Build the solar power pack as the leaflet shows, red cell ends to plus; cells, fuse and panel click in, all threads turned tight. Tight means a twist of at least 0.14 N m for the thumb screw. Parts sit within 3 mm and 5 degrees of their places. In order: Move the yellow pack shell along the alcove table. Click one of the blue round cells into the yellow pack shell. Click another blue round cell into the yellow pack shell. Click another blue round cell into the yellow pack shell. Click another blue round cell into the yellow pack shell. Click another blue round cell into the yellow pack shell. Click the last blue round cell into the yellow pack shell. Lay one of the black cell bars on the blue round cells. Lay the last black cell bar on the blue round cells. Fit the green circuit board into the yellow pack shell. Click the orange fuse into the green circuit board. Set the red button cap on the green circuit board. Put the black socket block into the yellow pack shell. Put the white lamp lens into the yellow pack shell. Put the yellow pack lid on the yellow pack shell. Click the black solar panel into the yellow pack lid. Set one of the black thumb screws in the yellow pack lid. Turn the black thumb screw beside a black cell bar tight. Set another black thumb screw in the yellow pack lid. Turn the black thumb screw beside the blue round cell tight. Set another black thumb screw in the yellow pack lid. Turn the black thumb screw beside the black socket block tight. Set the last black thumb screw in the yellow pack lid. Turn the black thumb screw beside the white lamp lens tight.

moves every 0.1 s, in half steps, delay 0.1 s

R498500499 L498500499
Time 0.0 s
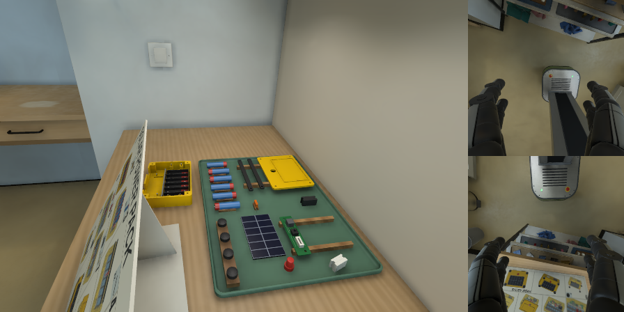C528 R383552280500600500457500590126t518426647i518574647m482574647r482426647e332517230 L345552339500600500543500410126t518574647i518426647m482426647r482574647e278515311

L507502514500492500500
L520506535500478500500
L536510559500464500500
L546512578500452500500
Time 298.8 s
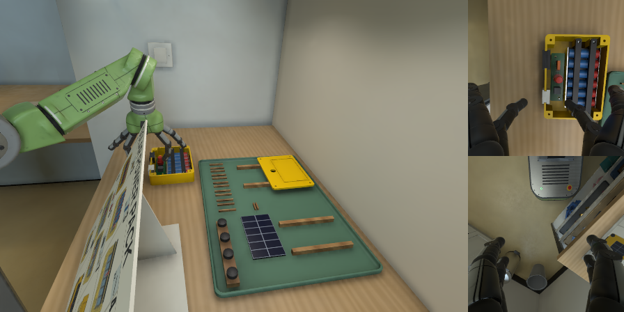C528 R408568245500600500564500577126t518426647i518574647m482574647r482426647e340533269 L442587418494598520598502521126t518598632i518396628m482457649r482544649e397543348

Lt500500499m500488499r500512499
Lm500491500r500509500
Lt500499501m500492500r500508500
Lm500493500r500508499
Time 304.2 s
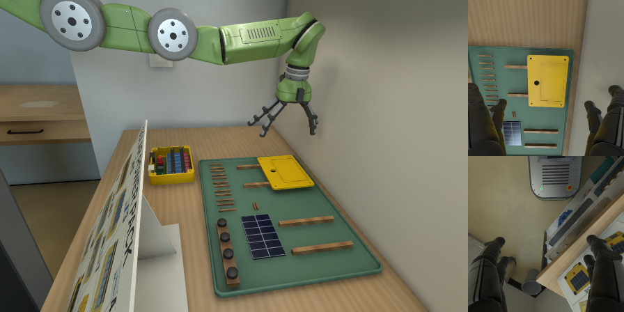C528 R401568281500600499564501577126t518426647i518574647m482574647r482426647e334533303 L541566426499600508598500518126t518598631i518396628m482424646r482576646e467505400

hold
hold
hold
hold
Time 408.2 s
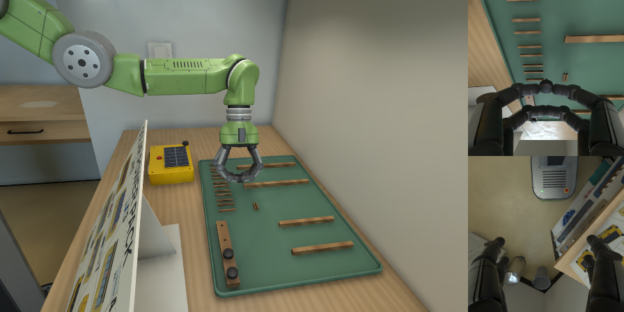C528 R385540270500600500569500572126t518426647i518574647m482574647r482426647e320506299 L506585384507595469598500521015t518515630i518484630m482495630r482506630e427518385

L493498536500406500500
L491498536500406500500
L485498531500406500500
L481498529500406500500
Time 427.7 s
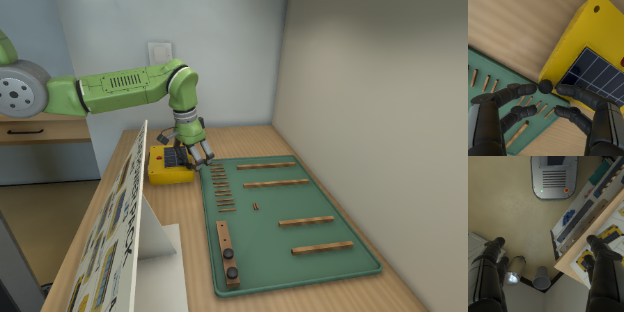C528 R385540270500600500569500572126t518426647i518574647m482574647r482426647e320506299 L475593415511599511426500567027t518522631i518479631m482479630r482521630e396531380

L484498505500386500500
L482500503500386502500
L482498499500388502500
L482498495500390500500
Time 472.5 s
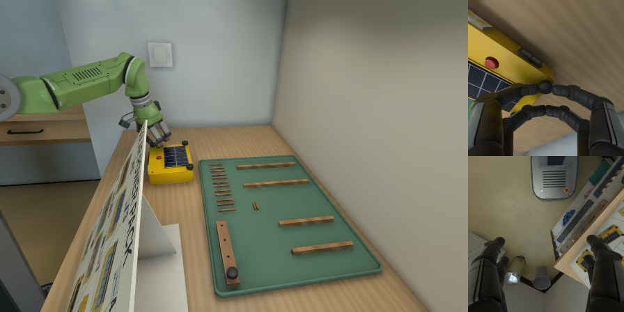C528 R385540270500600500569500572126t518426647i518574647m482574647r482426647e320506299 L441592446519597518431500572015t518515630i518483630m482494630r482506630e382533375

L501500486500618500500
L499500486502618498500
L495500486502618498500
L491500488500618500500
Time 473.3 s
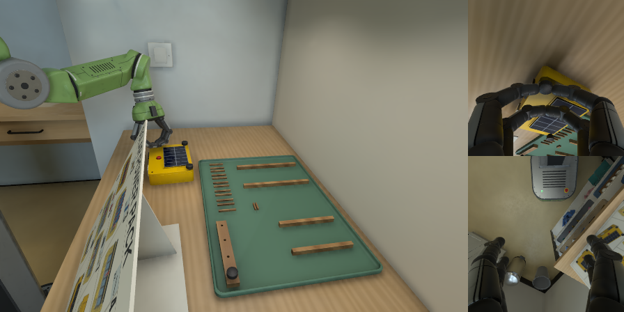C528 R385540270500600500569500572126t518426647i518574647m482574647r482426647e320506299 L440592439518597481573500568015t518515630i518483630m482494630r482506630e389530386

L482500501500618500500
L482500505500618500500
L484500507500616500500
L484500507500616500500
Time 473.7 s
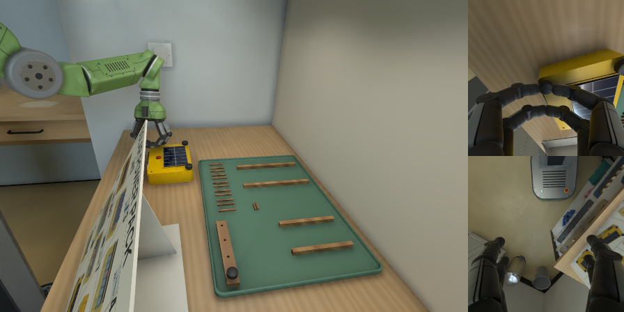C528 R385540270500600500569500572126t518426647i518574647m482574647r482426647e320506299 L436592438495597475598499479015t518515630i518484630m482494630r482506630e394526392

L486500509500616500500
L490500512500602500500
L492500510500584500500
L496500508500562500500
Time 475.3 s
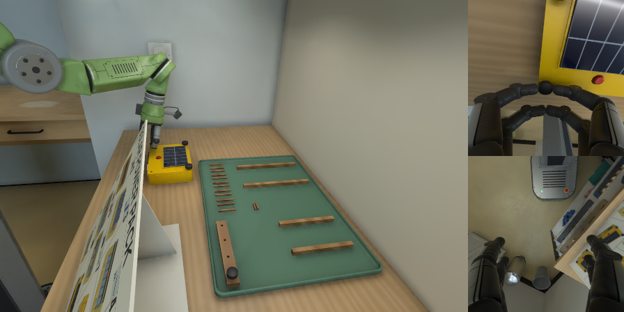C528 R385540270500600500569500572126t518426647i518574647m482574647r482426647e320506299 L432593442476597491533500405019t518517631i518482630m482493631r482507631e396523390

Lt500506500i500491500m500487500r500514500
Lt500503500i500494500m500488500r500512500
Li500498500
Lt500499500i500502500
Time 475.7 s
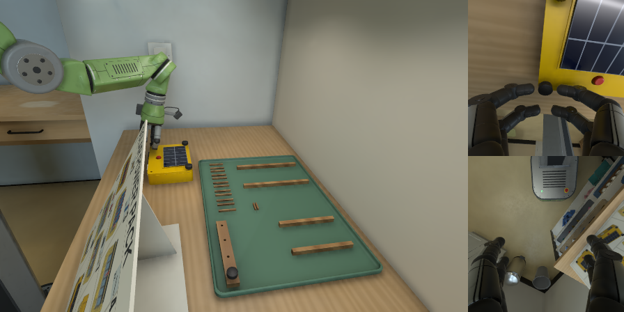C528 R385540270500600500569500572126t518426647i518574647m482574647r482426647e320506299 L433593441476597491533500405032t518523631i518475631m482482631r482518631e396523390

Li500504500
L500498498500494500500
L502498494502454498500
L504498488504412494500
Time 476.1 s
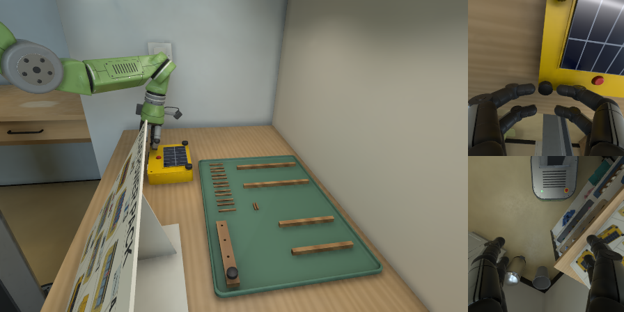C528 R385540270500600500569500572126t518426647i518574647m482574647r482426647e320506299 L433593441476597491534500406028t518522631i518477630m482479631r482521631e396523390

L506498488506390492500
L510498488506386494500
L512500491508386496500
L514500495508386498500
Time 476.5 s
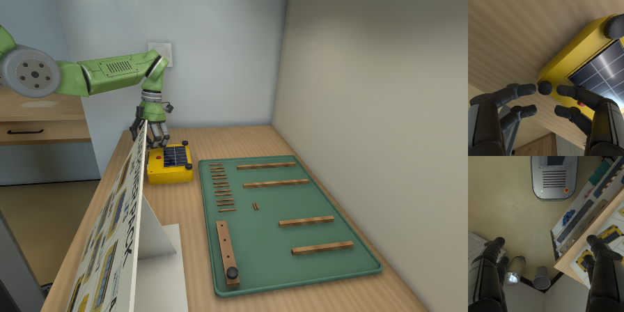C528 R385540270500600500569500572126t518426647i518574647m482574647r482426647e320506299 L435592439490598482588500453027t518522631i518478630m482479631r482521631e393525390

L514500499506386498500
L514500503502386500500
L514500507500386500500
L514498509500386500500
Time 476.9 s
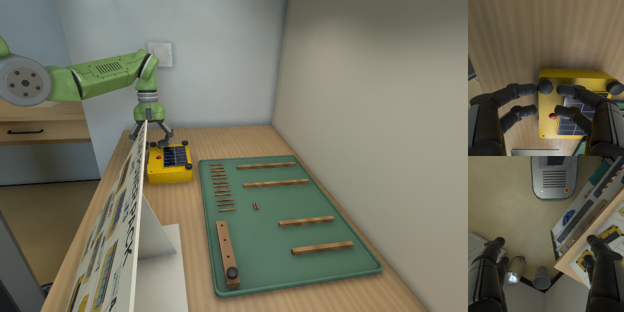C528 R385540270500600500569500572126t518426647i518574647m482574647r482426647e320506299 L439593439505599485594500533027t518522631i518478630m482479631r482521631e390529386

L510498510500386500500
L505498512500386500500
L503500514500386500500
L501500516500386500500
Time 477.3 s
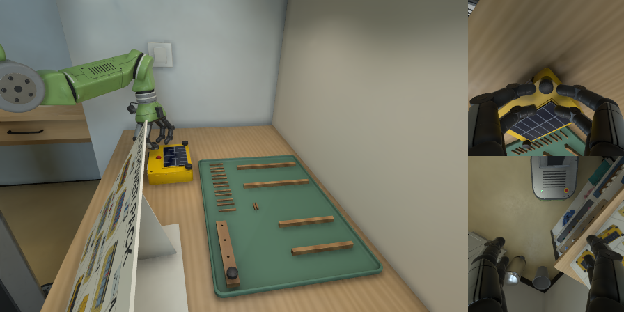C528 R385540270500600500569500572126t518426647i518574647m482574647r482426647e320506299 L442593441514599494539500592027t518522631i518478630m482479631r482521631e388531383

L497498516500386500500
L493498516500386500500
L489500516500386500500
L487500513500384500500
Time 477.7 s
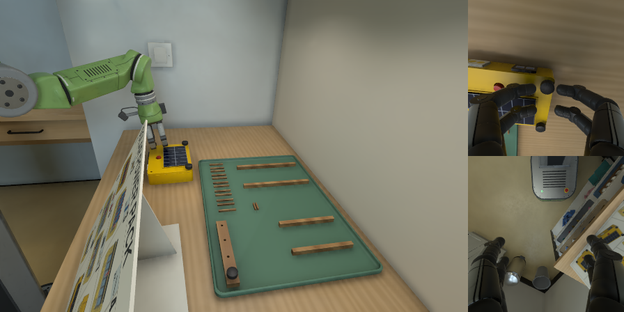C528 R385540270500600500569500572126t518426647i518574647m482574647r482426647e320506299 L442593445515599505468500595027t518522631i518478630m482479631r482521631e386532380

L488498509500386500500
L484498505500386500500
L482498503500386500500
L482498501500386500500
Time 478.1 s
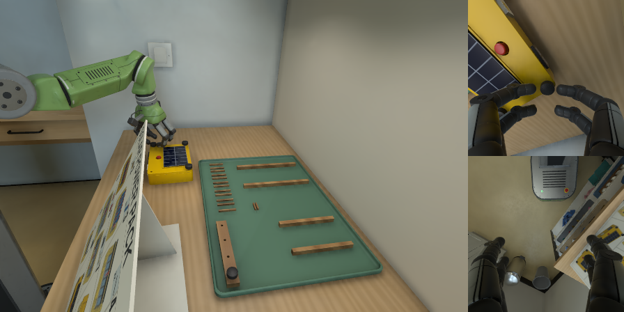C528 R385540270500600500569500572126t518426647i518574647m482574647r482426647e320506299 L439593448505599515404500530027t518522631i518478630m482479631r482521631e386533380

L482500497500386500500
L482500493500386500500
L484500491498386500500
L486498489498388500500
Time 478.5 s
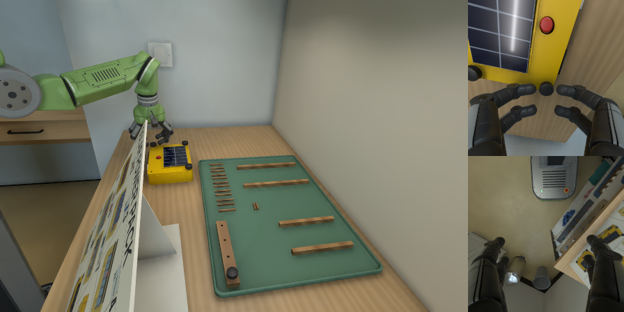C528 R385540270500600500569500572126t518426647i518574647m482574647r482426647e320506299 L435593447492599514414500449027t518522631i518478630m482479631r482521631e388533381

L491498488500402502500
L493498488500422502500
L496498492500446500500
L496498496500464500500
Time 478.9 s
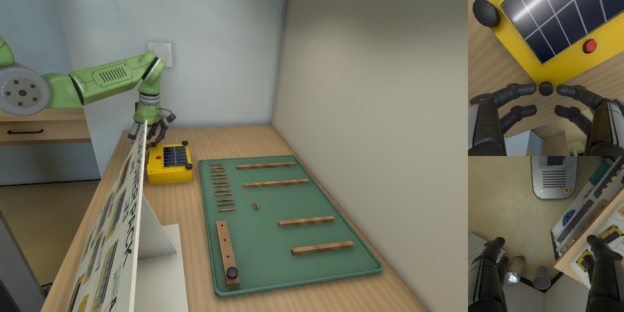C528 R385540270500600500569500572126t518426647i518574647m482574647r482426647e320506299 L433593445485599505468500405027t518522631i518478630m482479631r482521631e390532384

L498500496500482500500
L498500498
hold
hold
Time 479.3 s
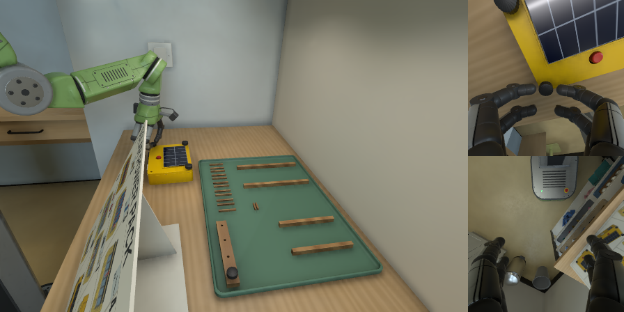C528 R385540270500600500569500572126t518426647i518574647m482574647r482426647e320506299 L433593444485599502485500401027t518522631i518478630m482479631r482521631e391532385

Lt500495500i500505500m500506500r500494500
Lt500489500i500511500m500511500r500489500
Lt500499499i500502499m500503499r500497499
Lt500498498i500505497m500505497r500495497
Lt500496496i500509494m500506495r500494495
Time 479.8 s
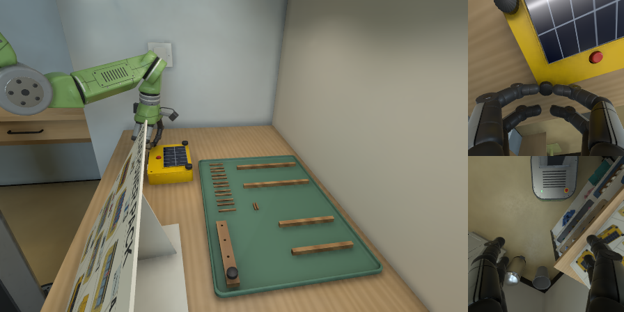C528 R385540270500600500569500572126t518426647i518574647m482574647r482426647e320506299 L433593444485599502485500401019t518517631i518482631m482485630r482515630e391532385

Lt500494497i500510495m500508495r500492495
L500498502500524500500t500493498i500511495m500508497r500492497
L502496508500568498500i500511496
L503496512500602498500t501492498r500496500
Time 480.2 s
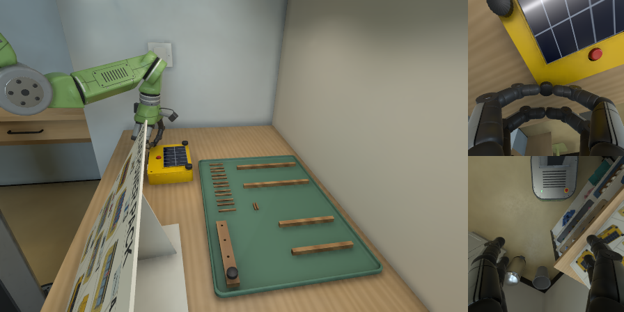C528 R385540270500600500569500572126t518426647i518574647m482574647r482426647e320506299 L433593445485599504472500404015t518516629i518484629m482493625r482507626e391532385

L505498512500612500500t501493497i500512495
L510500510500612500500i500512494
L512500508500612498500
L512500504502614498500
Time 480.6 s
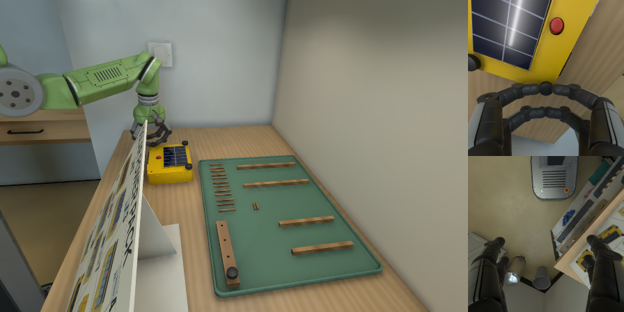C528 R385540270500600500569500572126t518426647i518574647m482574647r482426647e320506299 L435593447493599513411500454015t519515630i518484631m482493626r482506627e389533382

L512500500502614498500
L512500498500612500500
L512500495500612500500
L510498492500614498500
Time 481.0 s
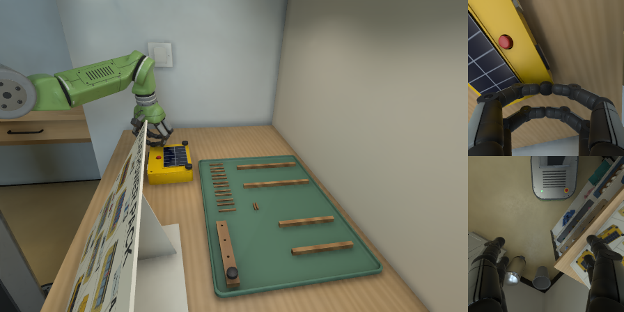C528 R385540270500600500569500572126t518426647i518574647m482574647r482426647e320506299 L438593448505599514406500535015t519515630i518484631m482493626r482506627e386533380

L508498488500614498500
L506500488502612500500
L505500486502612500500
L501498486500614498500
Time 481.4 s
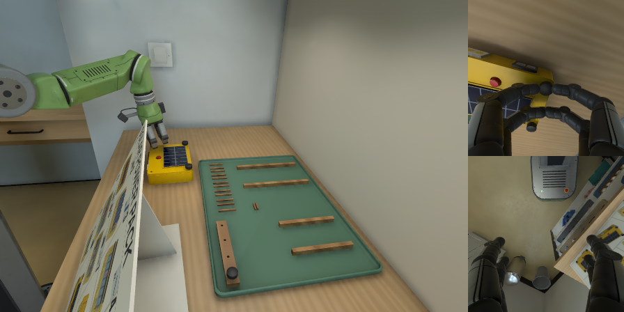C528 R385540270500600500569500572126t518426647i518574647m482574647r482426647e320506299 L441593446514599507453500588015t519515630i518484631m482493626r482506627e386532380

L497498484498614498500
L495500486500614500500
L493500486500614500500
L489498488500612500500
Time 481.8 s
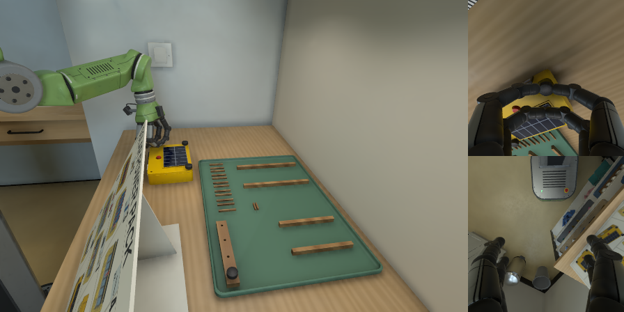C528 R385540270500600500569500572126t518426647i518574647m482574647r482426647e320506299 L441593442514599493543500590015t519515630i518484631m482493626r482506627e387531382

L486498489500612498500
L484500493500614498500
L484500495500614500500
L484500497502614500500i501512494m500503499
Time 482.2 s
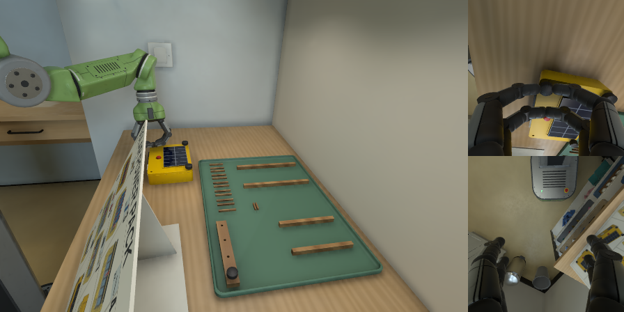C528 R385540270500600500569500572126t518426647i518574647m482574647r482426647e320506299 L438593439505599485595500530015t519515630i518484631m482493626r482506627e390529386

L484500501500612500500t499492496i501512494e510494506
L484500503500612500500i501512494e508496504
L484500505500614500500i502512494
L486500507500606500500i502512494
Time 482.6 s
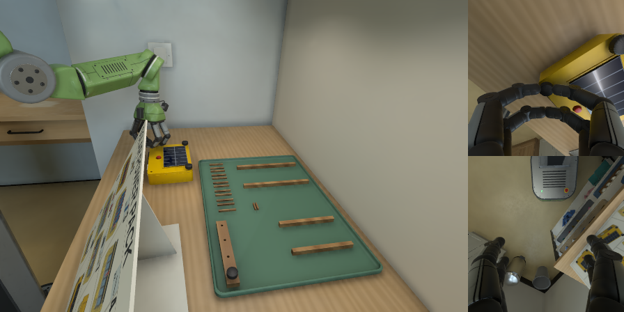C528 R385540270500600500569500572126t518426647i518574647m482574647r482426647e320506299 L435593440492599486587500450015t518516630i518485631m482493627r482506627e392527388

L488500507500592500500i502512494
L492500508500570500500i502512494
L494500506500550500500i502512494
L494500504500530500500i502512494
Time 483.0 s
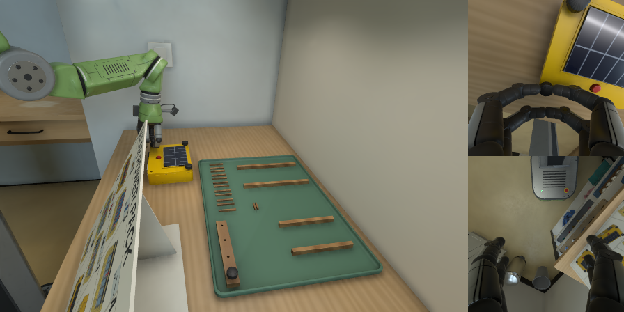C528 R385540270500600500569500572126t518426647i518574647m482574647r482426647e320506299 L433593441486599493546500411015t518516630i518484631m482493627r482506627e392526387

Li502512494
L496500500500502500500i502512494
Li502512494
Li502512494
Lt500496498i501506497m500501499r500499499
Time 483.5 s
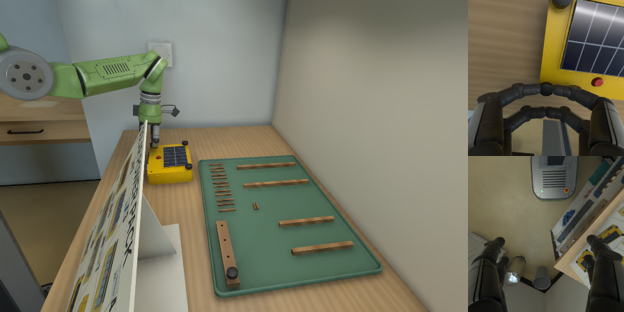C528 R385540270500600500569500572126t518426647i518574647m482574647r482426647e320506299 L433593442485599495534500406016t518516630i518484631m482493627r482506627e392525387

Lt500499500i500501500m500501500r500499500
Lt500501500i500499500m500499500r500501500
Lt500502500i500498500m500498500r500502500
Lt500502500i500498500m500497500r500503500
Lt500503500i500497500m500497500r500503500
L498498500t500507501i500494500m500490502r500511502
Lt500505500i500496500m500490503r500511503
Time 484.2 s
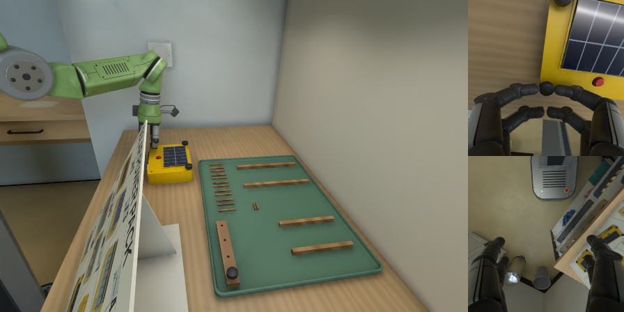C528 R385540270500600500569500572126t518426647i518574647m482574647r482426647e320506299 L433593442485599495534500406022t518519631i518481631m482490627r482510627e392526387

Lt500502500i500498500m500491503r500510503
Lt500499500m500495502
Lm500497501
hold
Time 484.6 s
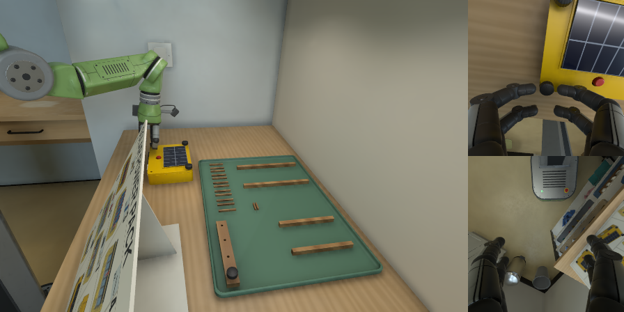C528 R385540270500600500569500572126t518426647i518574647m482574647r482426647e320506299 L433593442485599495534500406028t518523631i518478631m482480630r482520630e392525387

L500498496500476498500r500501500
L504498490500432498500
L508498488500398500500
L510498488500388500500
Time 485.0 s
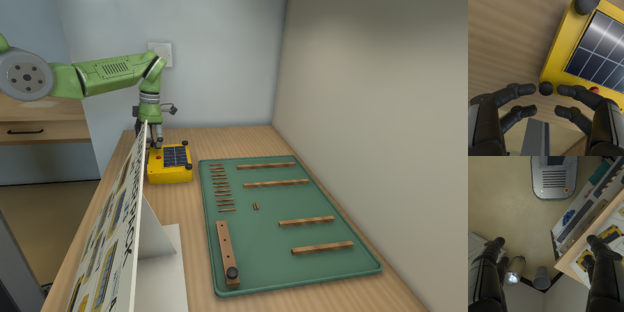C528 R385540270500600500569500572126t518426647i518574647m482574647r482426647e320506299 L434593441488599490562500422028t518522631i518478631m482479630r482521631e392526387

L512500491498388500500
L512498495498386500500
L514498497500386500500
L514498501500386500500
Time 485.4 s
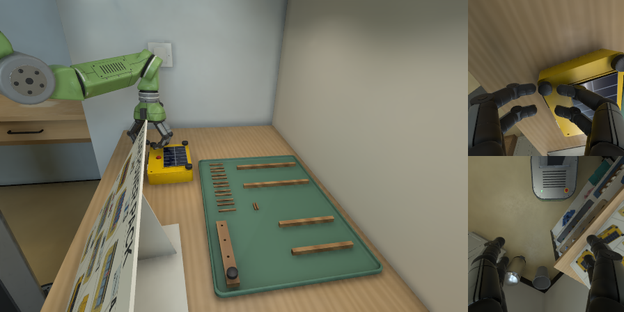C528 R385540270500600500569500572126t518426647i518574647m482574647r482426647e320506299 L437593439499599484600500493028t518522631i518478631m482479630r482521631e392528388

L514498505500386500500
L514498507500388500500
L512500508500388500500
L507500512500386500500
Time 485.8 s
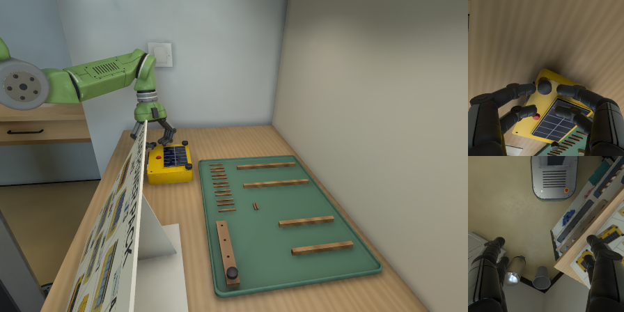C528 R385540270500600500569500572126t518426647i518574647m482574647r482426647e320506299 L441593440511599489573500569028t518522631i518478631m482479630r482521631e389530385

L505498514500386500500
L501498516500386500500
L499498516500386500500
L495500516500386500500
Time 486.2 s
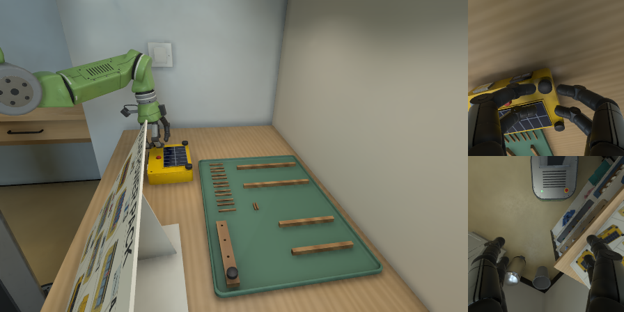C528 R385540270500600500569500572126t518426647i518574647m482574647r482426647e320506299 L442593444515599500498500600028t518522631i518478631m482479630r482521631e387532382

L493498516500386500500
L489500514500386500500
L488498511500386500500
L484498507500386500500
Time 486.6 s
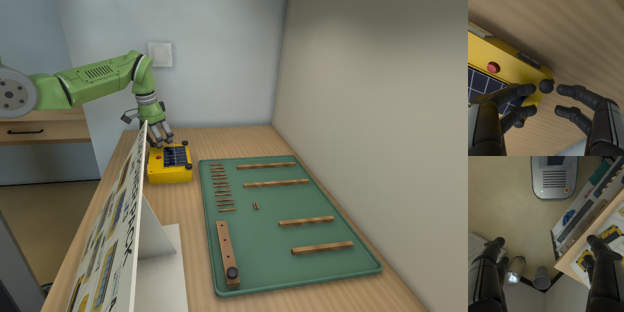C528 R385540270500600500569500572126t518426647i518574647m482574647r482426647e320506299 L441593447511599510432500573028t518522631i518478631m482479630r482521631e386533380

L482498505500386500500
L482500501500388500500
L482500499500388500500
L482500495500386500500
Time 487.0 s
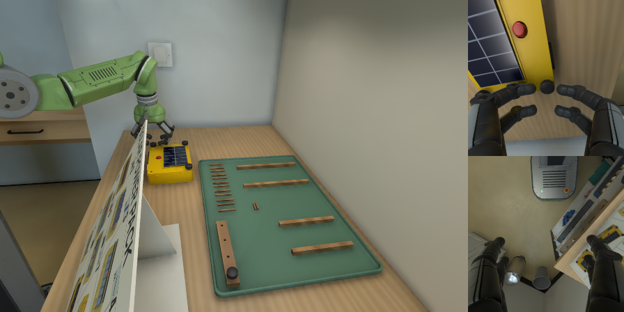C528 R385540270500600500569500572126t518426647i518574647m482574647r482426647e320506299 L437593448500599515400500499028t518522631i518478631m482479630r482521631e387533381

L484498491500386500500
L484498489500386500500
L488498490500396500500
L491500488498412500500
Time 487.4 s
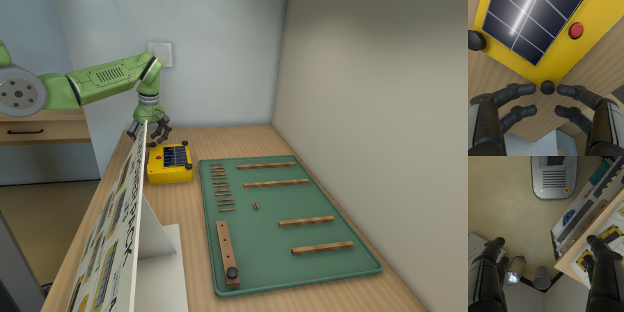C528 R385540270500600500569500572126t518426647i518574647m482574647r482426647e320506299 L433593447488599510441501419028t518522631i518478631m482479630r482521631e389533383

L494498490498434500500
L496498494500456502500
L496498496500474502500
hold
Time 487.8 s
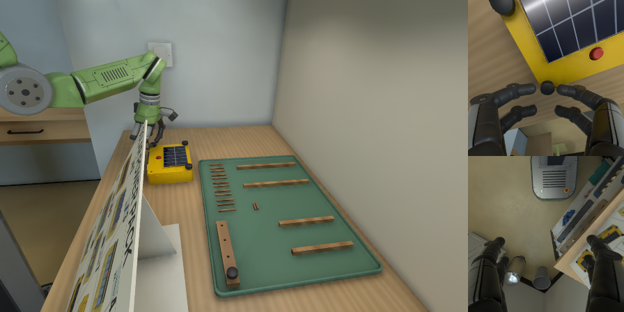C528 R385540270500600500569500572126t518426647i518574647m482574647r482426647e320506299 L432593445484599503481500402028t518522631i518478631m482479630r482521631e391533385

L498498500500498498500
hold
L498500500500500500500
hold
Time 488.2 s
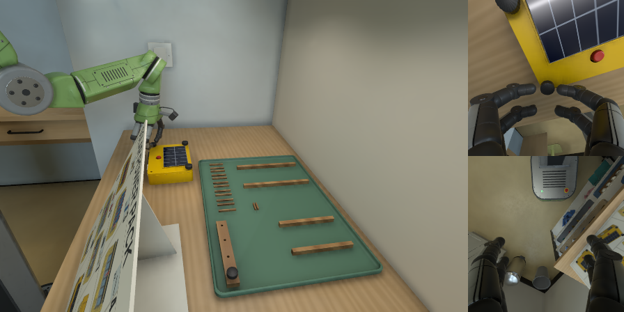C528 R385540270500600500569500572126t518426647i518574647m482574647r482426647e320506299 L432593445485599502484500401028t518522631i518478631m482479630r482521631e391533385

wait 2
Lt500496499i500503499m500502500r500497500
L498498498t500491499i500509499m500508500r500492500
Lt500499499i500502499m500501499r500499499
Lt500499498i500504498m500504498r500497498
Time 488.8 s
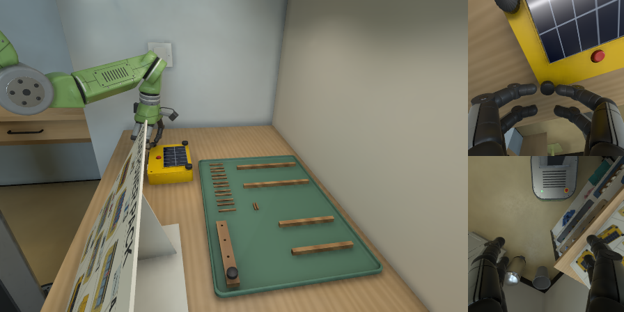C528 R385540270500600500569500572126t518426647i518574647m482574647r482426647e320506299 L432593444485599502484500401022t518519631i518481630m482481630r482519631e391532385

Lt500497497i500506496m500505496r500495496
Lt500492496i500510495m500510495r500490495
L500498502500508500500t500493498m500508497
L502498506500546500500t501493498i500509497m500506498r500494498
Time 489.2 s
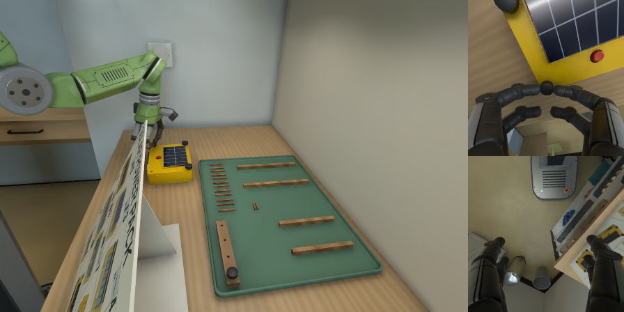C528 R385540270500600500569500572126t518426647i518574647m482574647r482426647e320506299 L432593444485599502484500401016t518517629i518485628m482487627r482513627e391533385

L504498510500586498500m500503500
L506500510500608498500t500492497
L508500510500612500500t500491496i500511495m500503500r500497500
L510500508502612500500t500491496
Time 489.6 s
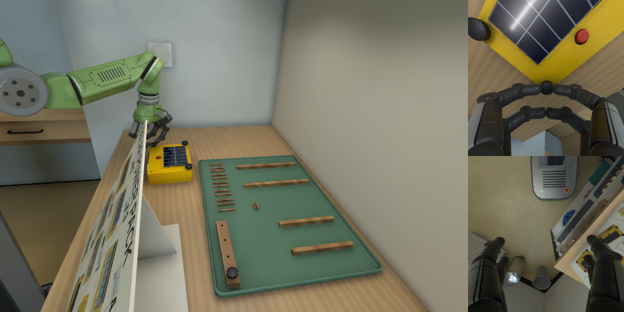C528 R385540270500600500569500572126t518426647i518574647m482574647r482426647e320506299 L434593446489599510436500423015t519516630i518485629m482493626r482508625e389533383

L512502506502612500500
L512502502500612500500
L512502500500612500500
L512502497500612498500
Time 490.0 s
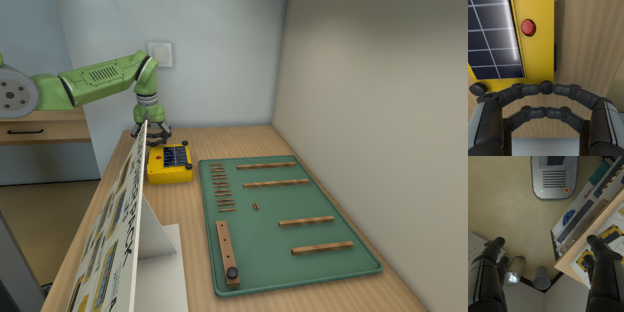C528 R385540270500600500569500572126t518426647i518574647m482574647r482426647e320506299 L437592448499599515400500494015t519516630i518484630m482494626r482507626e387533380

L510502494500612498500
L510502490500614500500
L508502488502614500500
L505502486500612500500
